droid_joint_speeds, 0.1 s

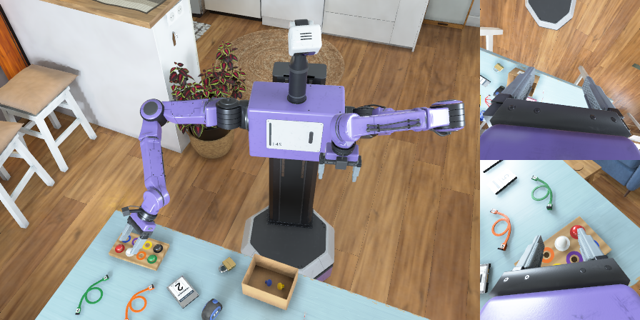R joints 106 94 52 111 -135 -62 -77, 502 -562 63, 57 -47 -67, -64 -77 0, 66. L joints 145 52 74 125 94 117 -149, 326 150 345, 0 0 -100, 0 100 0, 94. Torso joints 729. Base. Camera 1212 30 1375, -66 -14 -74, -16 99 -5

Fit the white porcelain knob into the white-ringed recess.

[0.19, 0.43, 0.33, 0.53, 0.43, -0.57, -0.27, 0.17, 0.00, -0.01, 0.00, -0.01, 0.00, 0.00, 0.00, 0.00, 0.000, 0.000, 0.000, 0.00]
